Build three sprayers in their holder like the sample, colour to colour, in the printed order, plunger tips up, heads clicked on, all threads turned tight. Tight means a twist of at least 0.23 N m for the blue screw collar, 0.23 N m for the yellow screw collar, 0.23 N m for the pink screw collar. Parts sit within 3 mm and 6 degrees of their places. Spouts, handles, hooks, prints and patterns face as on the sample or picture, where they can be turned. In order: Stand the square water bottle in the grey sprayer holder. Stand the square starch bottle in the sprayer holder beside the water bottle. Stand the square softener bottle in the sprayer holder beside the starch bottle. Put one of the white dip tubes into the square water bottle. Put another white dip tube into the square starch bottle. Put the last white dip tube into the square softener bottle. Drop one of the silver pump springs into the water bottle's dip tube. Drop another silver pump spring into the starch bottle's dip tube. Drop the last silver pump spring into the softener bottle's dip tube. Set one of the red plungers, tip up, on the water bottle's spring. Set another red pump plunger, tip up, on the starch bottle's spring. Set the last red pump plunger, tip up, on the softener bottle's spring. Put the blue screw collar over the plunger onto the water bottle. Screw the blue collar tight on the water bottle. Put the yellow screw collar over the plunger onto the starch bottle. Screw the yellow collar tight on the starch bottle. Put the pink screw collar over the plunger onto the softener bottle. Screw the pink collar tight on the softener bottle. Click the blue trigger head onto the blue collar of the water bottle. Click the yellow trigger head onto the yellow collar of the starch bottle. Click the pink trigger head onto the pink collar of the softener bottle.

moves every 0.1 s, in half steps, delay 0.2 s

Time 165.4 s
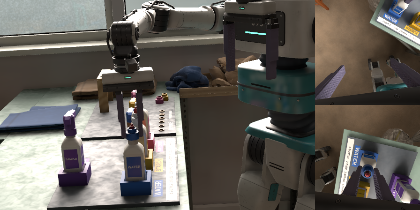C516 R473608569500600500401500489033e492539642 L549568557500600500444500583128e615510523

R500500500500392500500
R500500500500390500500
R500502500500390500500
R500500500500390500500e500500500
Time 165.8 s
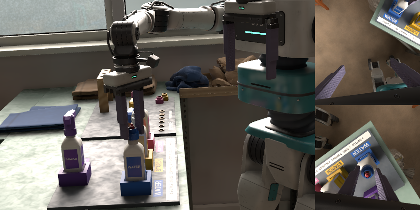C516 R473608569500600500438500421043e492540642 L549568557500600500444500583128e615510523

R500500500500390500500
R500498500500392500500
R500500500500392500500e499502502
R498500499500390500500
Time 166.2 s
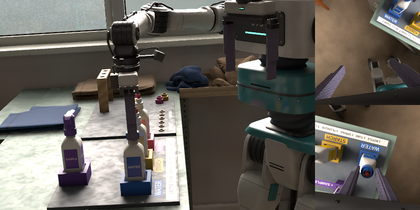C516 R473608569500600500507500400043e491541642 L549568557500600500444500583128e615510523

R500500500500390500500
R502502501500390500500e499498502
R500500500500390500500
R498500499500392500500
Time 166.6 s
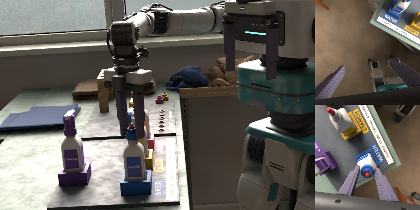C516 R473608569500600500584500446043e491542642 L549568557500600500444500583128e615510523

R500500500500392500500
R500500500499390502500
R500500500500390500500e502496501
R500500500500390500500
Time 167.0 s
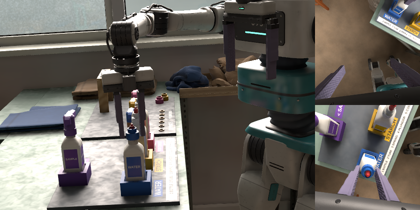C516 R473607569500600500597500526043e491542642 L549568557500600500444500583128e615510523

R500500500500392500500
R500502500500392500500
R500500500500390500500
R500500500500390500500e501498504
